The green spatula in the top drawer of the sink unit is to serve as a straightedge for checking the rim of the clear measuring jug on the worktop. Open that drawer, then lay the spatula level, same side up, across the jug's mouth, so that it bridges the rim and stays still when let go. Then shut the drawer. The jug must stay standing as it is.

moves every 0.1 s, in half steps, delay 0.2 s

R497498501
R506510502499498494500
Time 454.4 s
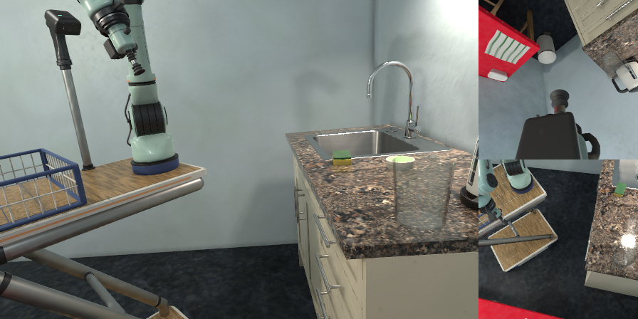C515 R451493416538591482553495585040e421426515

R522530502499496487500
R538554503499494480500
R553572506496490473500
R560582507496488469500
R562584507497490467500
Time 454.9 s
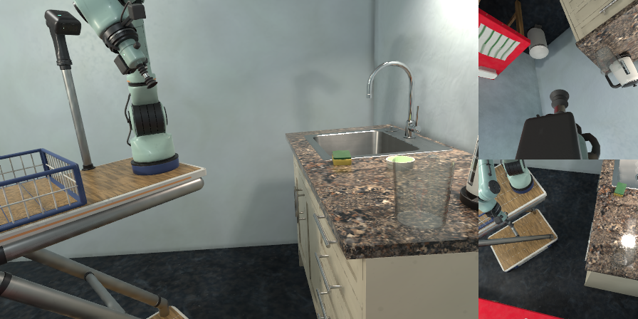C515 R457502417549586482549490587040e422426513

R564586508495490466500
R564586508494490468500
R562586507495490471500e502534416
R564586508495490471500
R562586507495492471500
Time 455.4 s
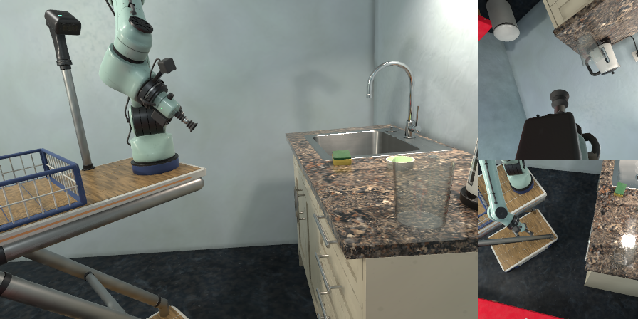C515 R478528419575565486534481592040e426433492

R565586506494492472500
R565586506494494472500
R564586508493494474500
R564586508492494476500e508592403
R566586509493494477500e512600408
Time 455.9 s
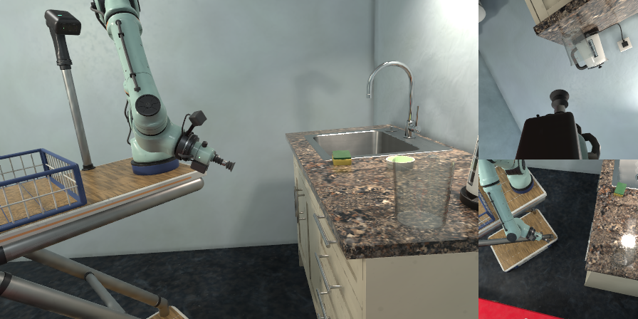C515 R496553421589544488523479595040e428451465

R564586508492494479500
R564586508490496482500
R566586509489496484500
R564584508490496486500
R566586509489498488500
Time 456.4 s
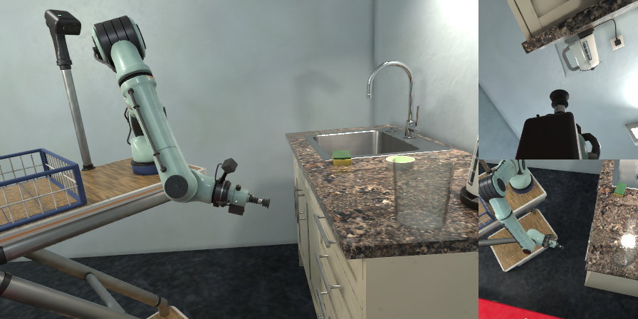C515 R515577422596526490515483598040e435480444

R563586509489498488500
R566586509490496486500
R567584507491496485500
R568578505492496483500
R567572503493494481500
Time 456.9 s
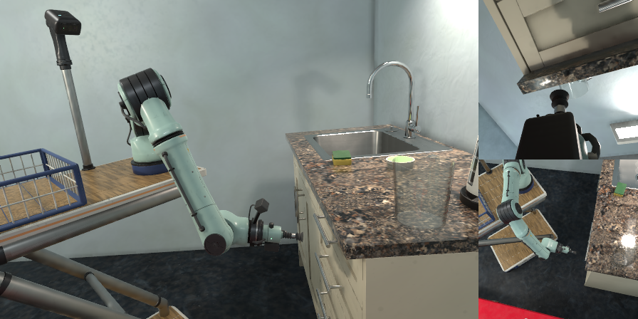C515 R532599424599514491510491599040e445504437

R556558502495494485500
R539540501498496489500
R522520500497498493500
hold
hold
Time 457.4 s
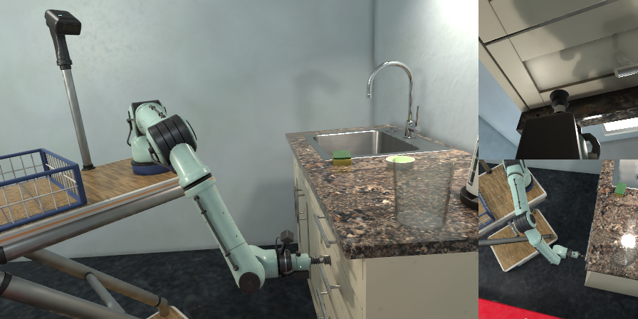C515 R547616425600500496504495600040e456532439

hold
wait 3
R497496501
R497494501
hold
hold
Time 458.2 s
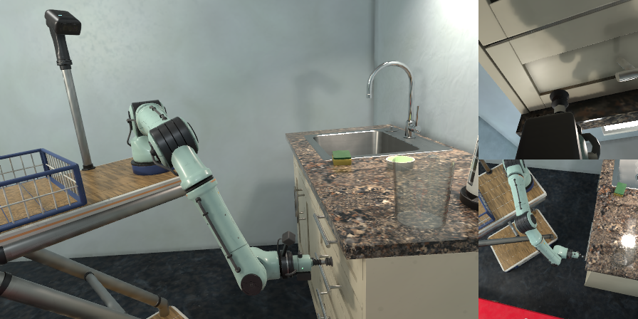C515 R547616425600500496504495600040e457534439

R503498499500500500460
R519498500
R536498499
R539500499
R533500500
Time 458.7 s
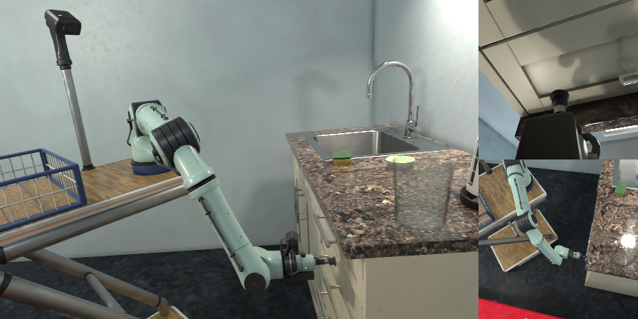C515 R552616424600500496504495600000e459535440

R526498500
R521496501
R510496499
hold
R498498499
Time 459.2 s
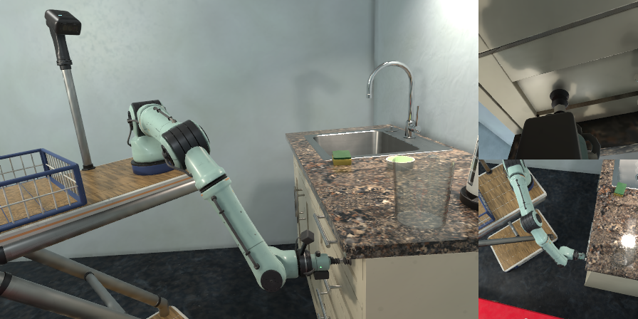C515 R559616424600500496504495600000e463537442

hold
R496498500
R488498500
R476498501
R461498501
R447498502
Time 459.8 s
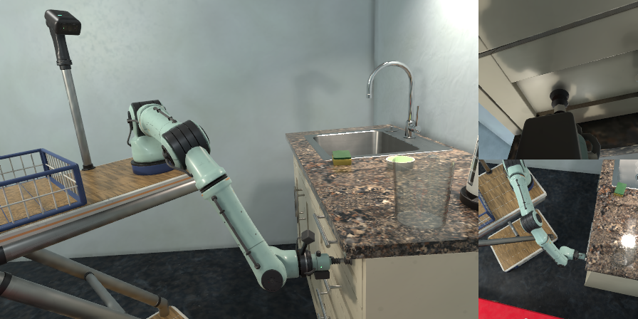C515 R558616424600500496504495600000e463537442

R428498501
R413498502
R402498504
R395498504
R391498504
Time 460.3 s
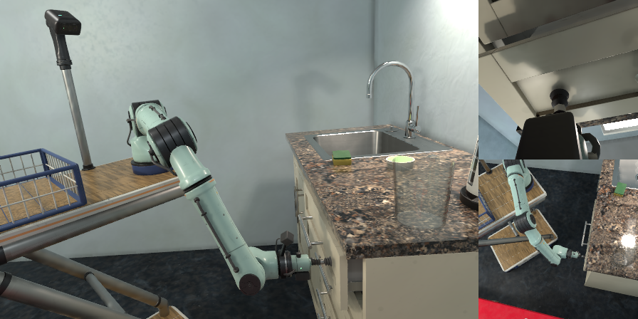C515 R541616425600500496504495600000e452532437

R391498504
R392498505
R392498505
R392498505
R392498505
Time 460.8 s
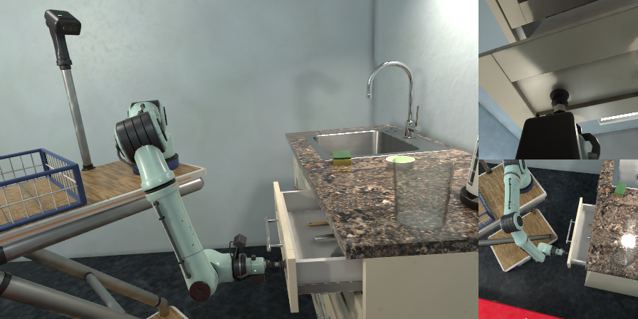C515 R513616426600500496504495600000e435527432

R392498505
R392498505
R392498505
R392498505
R395498504
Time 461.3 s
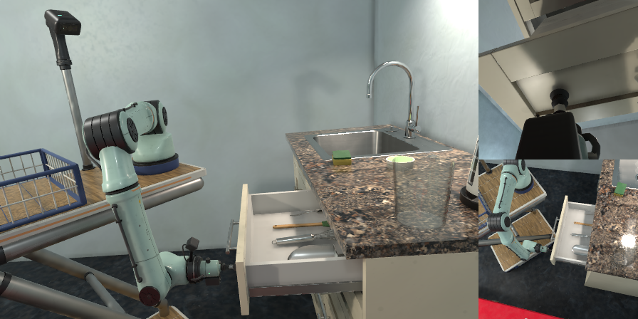C515 R486616427600500496504495600000e422525430

R397500505
R407500505
R421500504
R443500504
R461500501
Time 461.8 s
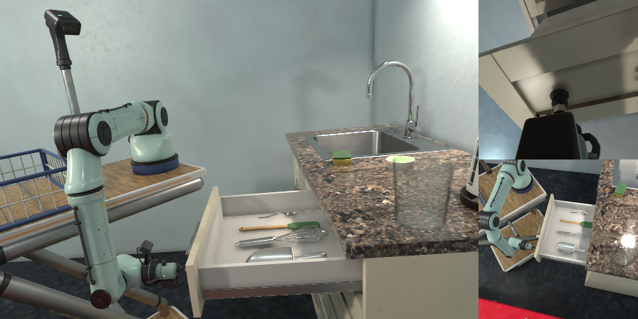C515 R458616428600500496504495600000e407524431

R482500503
hold
hold
R497500501500500500530
hold
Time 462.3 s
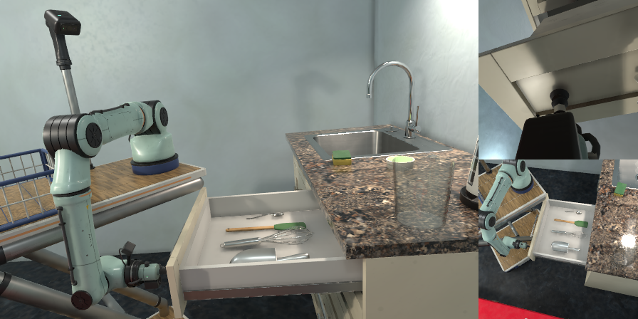C515 R450616429600500496504495600000e402524431

hold
hold
R500498500
hold
R497496501
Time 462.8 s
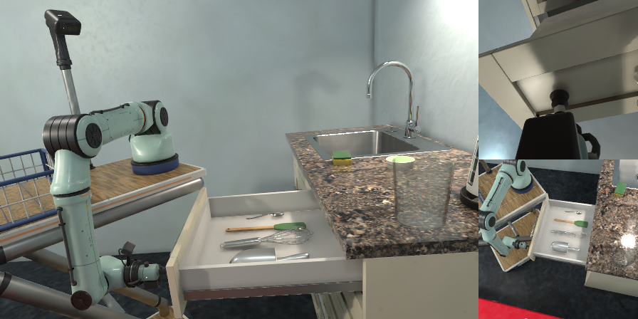C515 R449616429600500496504495600040e402524431

R485486502497496505500
R470472502492490509500
R470450502486486515500
R477428502481482519500
R489414502480480520500
R500412504482478521500
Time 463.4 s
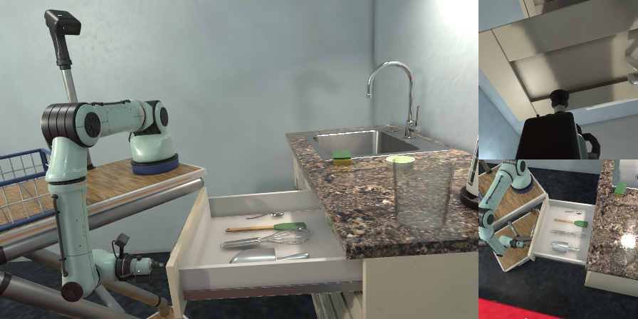C515 R444608429600509503496504600040e404508433

R511420509480478520500
R521432516480478520500
R533446526480478520500
R545460534479480522500
R560474540480480523500
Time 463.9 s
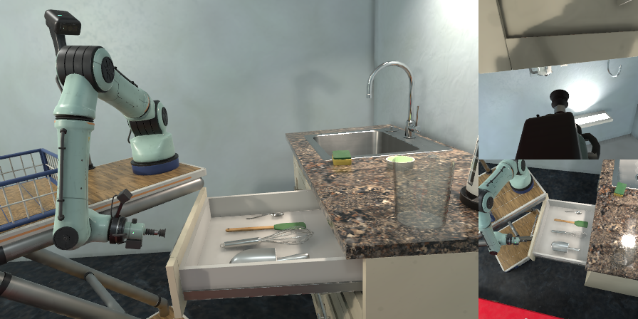C515 R447587432593532519474519595040e419480442

R569486549482478521500e566446545
R571494552480478520500
R574496555479480522500
R577498554480480523500
R577498554482480521500
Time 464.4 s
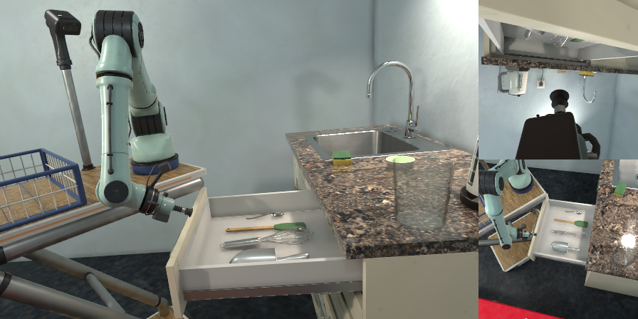C515 R465582444579554528451529582040e438465455

R576498556480480520500
R574498555479478522500
R575498553479478522500
R577498554480480520500
R576498556482480521500
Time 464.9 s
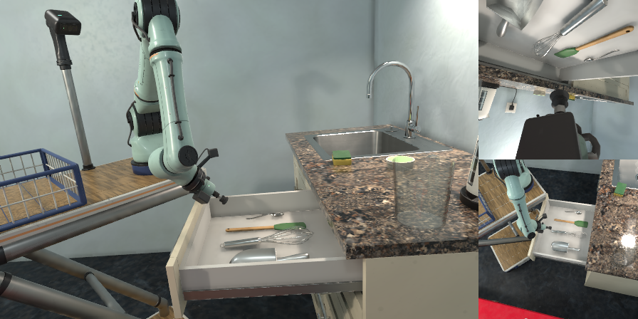C515 R487582459559575529430531564040e458456473

R576498556479480522500
R575500553479480522500
R570506550479480522500
R567516548479480522500
R564524545479480522500
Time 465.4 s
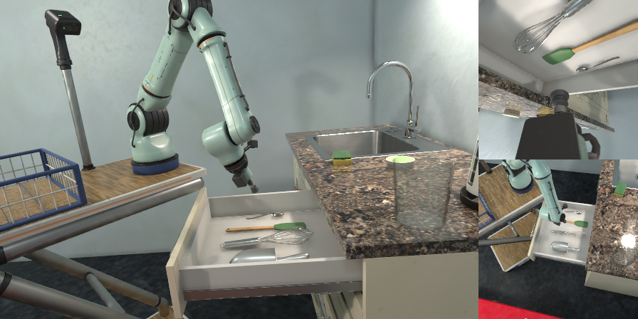C515 R507582472539589524415526545040e472452491

R557534541479480522500
R551542540480480520500
R547552535480480520500
R542560531479480522500
R535566527480480520500
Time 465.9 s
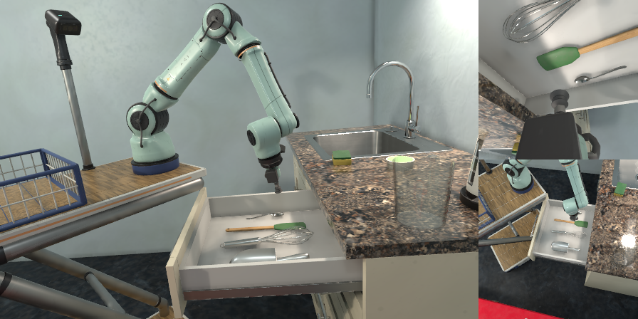C515 R526592485514599509403512521040e497465523

R526566522481482519500
R518552516484488514500
R510534511490492508500
R502516504
hold
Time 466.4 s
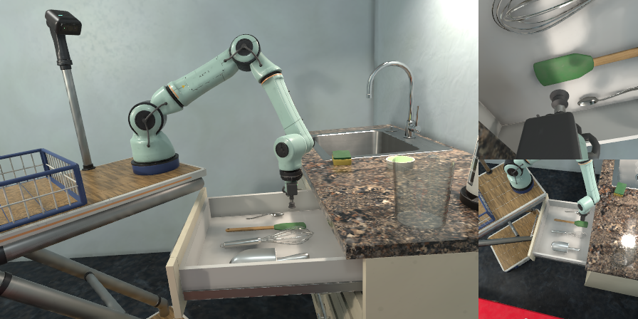C515 R534608491497600495400497506040e508482540

hold
hold
hold
R498514499500500500460
R500530500
R500534500
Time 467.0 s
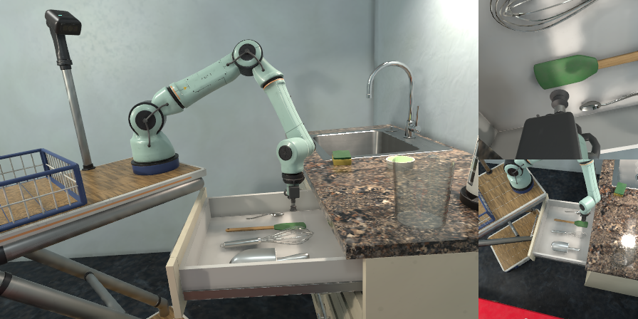C515 R535612492496600493400496504040e510486542

R500532500
R498526499
R497520501
R498514499
R498512499
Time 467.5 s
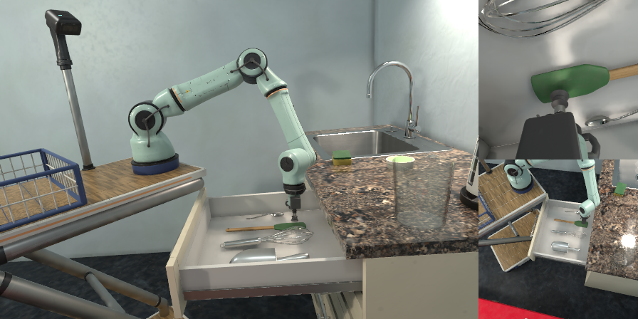C515 R535620492495600493400496504000e513493540

R497506501
R497500501
hold
hold
R496478500
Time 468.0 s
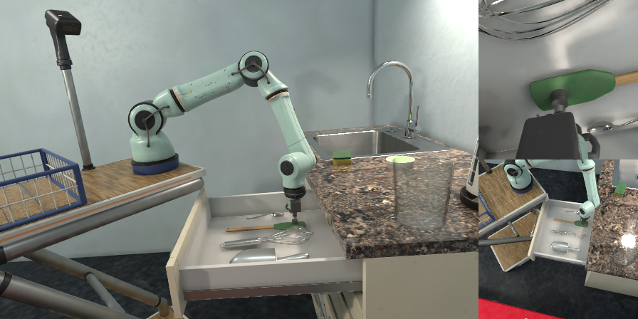C515 R535622492496600493400496504000e514495539

R496454500500498500500
R493428500500492500500
R492410502500484500500
R493408500500474500500
R496416500499468502500
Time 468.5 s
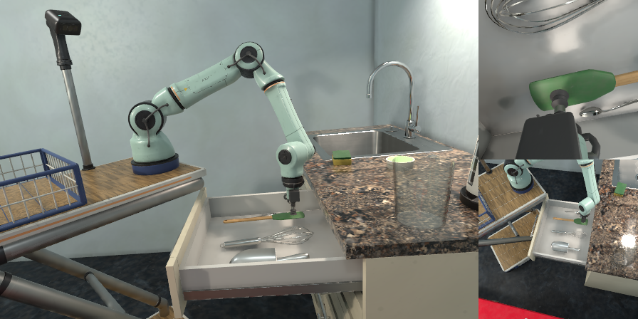C515 R534608492497600493400497497000e508483541

R498424499499464502500
R499430497500464500500
R503434492500464500500
R508438488500464500500
R514440483500464500500
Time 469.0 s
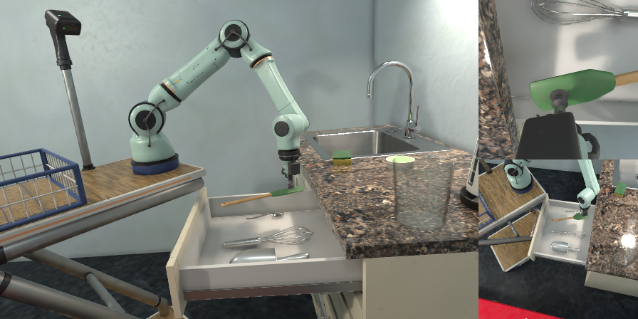C515 R534589491499600492405496468000e500469542

R517442477500464500500
R522444474500464500500
R527446470500464500500
R528448468500464500500
R529448469500464500500
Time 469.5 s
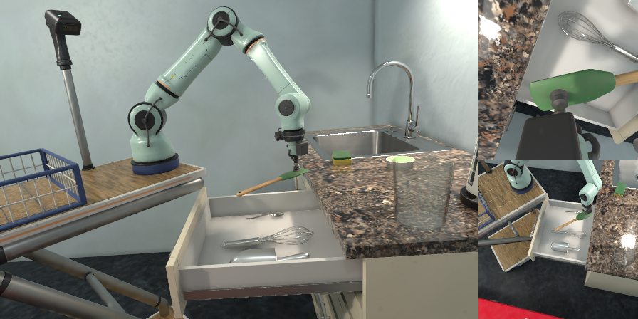C515 R539573486502600492422496437000e492458537

R530446467500464500500
R529448466500464500500
R529452466500464500500
R529452466500464500500
R530456464501464498500
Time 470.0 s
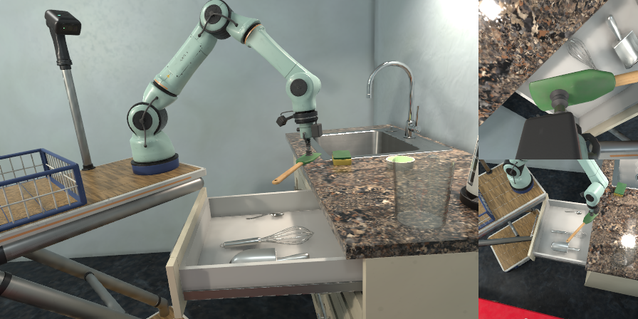C515 R548558476505600493452496412000e487454527

R533460464501464498500
R534466462500464500500
R535468460500464500500
R535472460500464500500
R534476458500464500500
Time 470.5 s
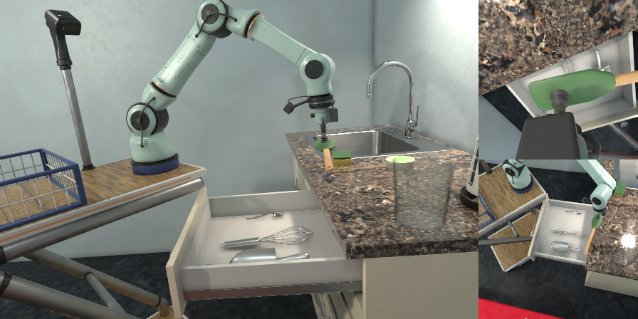C515 R558548465507600496485497401000e487455516

R537480457501464498500
R538484455501464498500
R538488455498464499500
R538492455498464499500
R540496452500464500500
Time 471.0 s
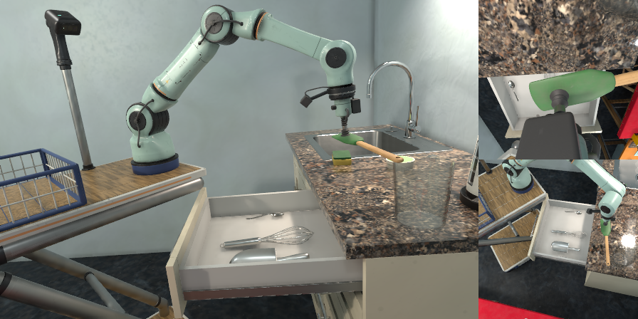C515 R569543453508600499521497402000e492464504

R541498450500464500500
R539502454501466498500
R535502456501468498500
R527502465500476500500
R517502477498484499500
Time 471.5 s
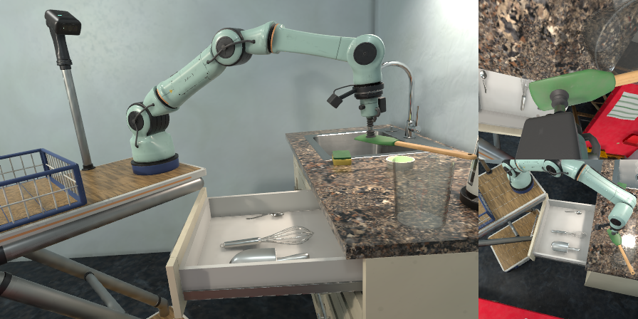C515 R579543441507600502549498413000e498479494

R506500490
hold
hold
hold
R499496502
R500498500
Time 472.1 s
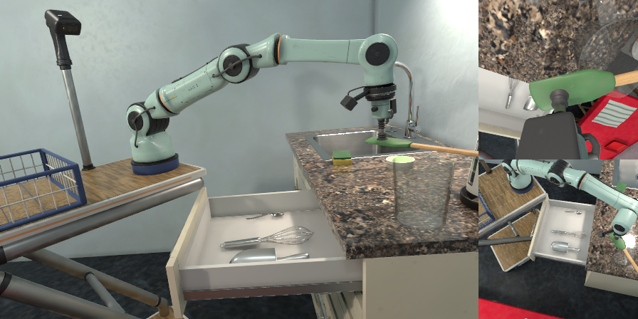C515 R582544437507600502558497419000e501490490

R501508498
R502520494
R502520494
R500512496
R498510499
R497510501
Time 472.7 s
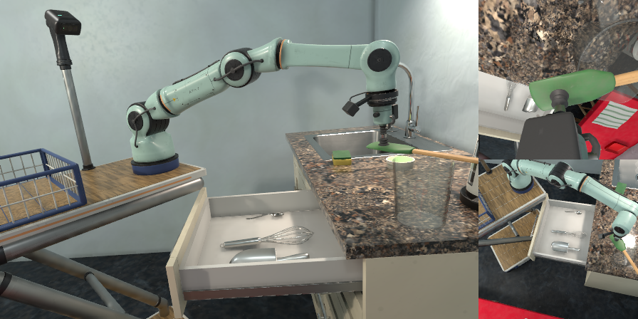C515 R583548436507600502558498419000e502494489

R499504502
hold
hold
hold
R498498499500500500530
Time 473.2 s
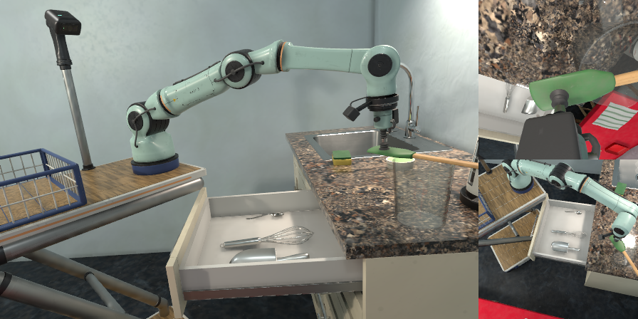C515 R583550436507600502558497419000e503494489

hold
hold
hold
hold
hold
hold
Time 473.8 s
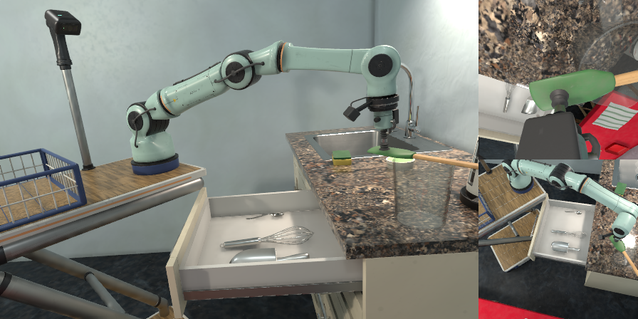C515 R583550436507600502558498419000e503495489

hold
hold
hold
R492486502
R485468505
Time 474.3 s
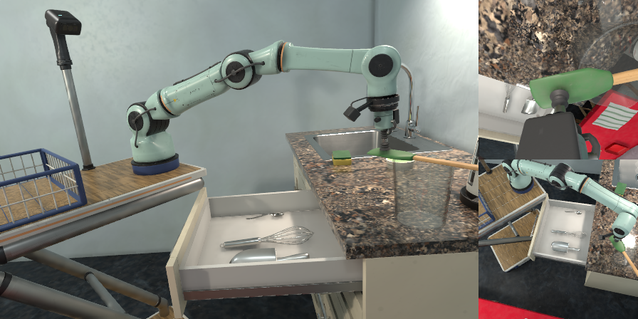C515 R584550436507600502558497419040e503495489

R465458506504506498500
R436460504507516493500
R408470498509524489500
R394486494513530487500
R389498488515532488500
